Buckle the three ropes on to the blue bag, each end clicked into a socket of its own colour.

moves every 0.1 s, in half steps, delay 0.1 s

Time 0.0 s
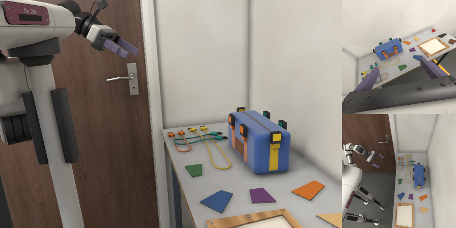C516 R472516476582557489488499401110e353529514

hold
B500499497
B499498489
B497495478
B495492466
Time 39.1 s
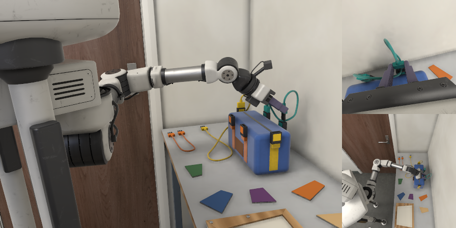C516 R590569482579561508512498401029e454541485

R499544506501498506500
R502556512
R504562512501498510500
R504574512
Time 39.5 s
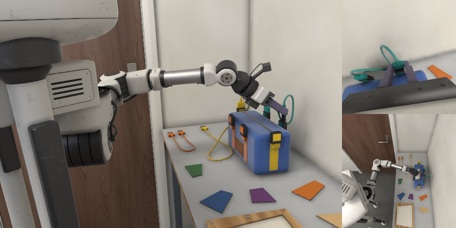C516 R590570481580559507511497401029e453543485

R506580511
R506584511502496518500
R507512505498500502500
hold
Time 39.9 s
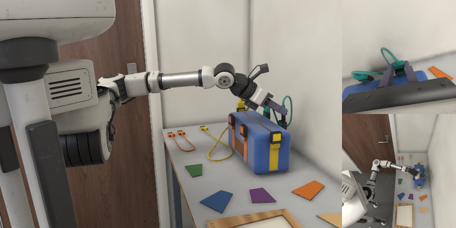C516 R590571481582557508511497401030e453545485

hold
hold
hold
hold
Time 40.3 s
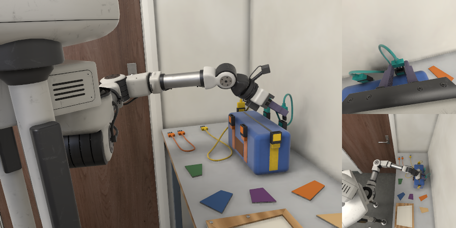C516 R591572482582557507511497401029e453545485

hold
hold
hold
hold
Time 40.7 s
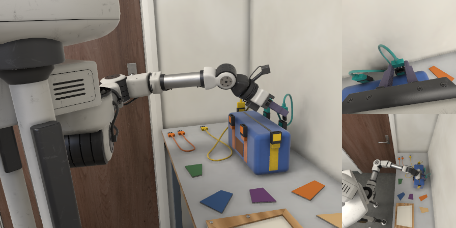C516 R591572482582557507511496401029e453545485

hold
hold
hold
hold
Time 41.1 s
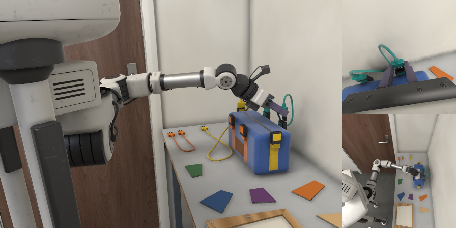C516 R591572482582557507511496401029e453545485

R498498500503498504500
R496496501505496507500
R494496499507496509500
R494498499505496509500
